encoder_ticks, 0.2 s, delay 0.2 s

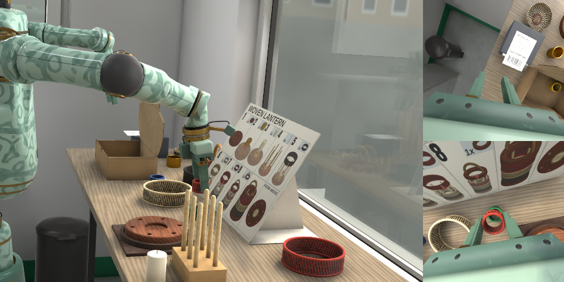R joints 97 47 -108 93 104 -79 71, 540 -277 87, 18 -1 -98, 1 -100 2, 44. L joints 107 86 -101 115 109 -94 70, 425 447 181, 24 5 -97, 20 -98 0, 35. Torso joints 361. Base. Camera 53 -1768 535, 31 93 -21, 95 -30 8
3150,2583,823,3104,3227,1151,2852,44,3264,3024,897,3357,3290,976,2846,35,361,0,0,2048

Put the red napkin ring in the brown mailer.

3196,2505,809,3245,3226,1098,3086,34,3264,3024,897,3357,3290,977,2845,35,361,0,0,2048
